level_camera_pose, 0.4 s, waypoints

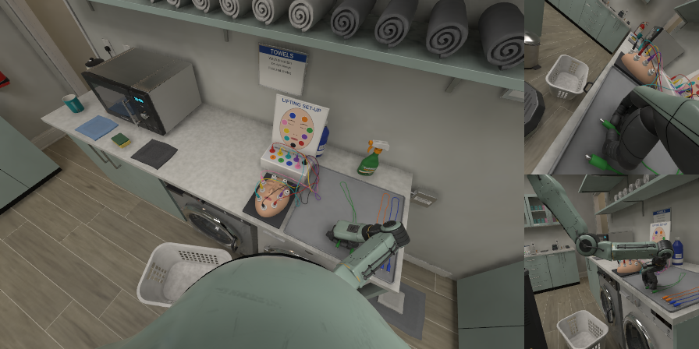R 327 910 325, 3 100 2, -84 2 54, 0, tips 22 42 128, 25 69 130, 8 52 87, -13 48 77. Base. Camera 912, 0 80 61, 100 0 0
R582728331503600502416502554000t500500500i500500500m500500500r500500500 B500500500

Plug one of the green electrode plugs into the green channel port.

R582724331504600502416502554000t501504499i500496499m500500494r500501495
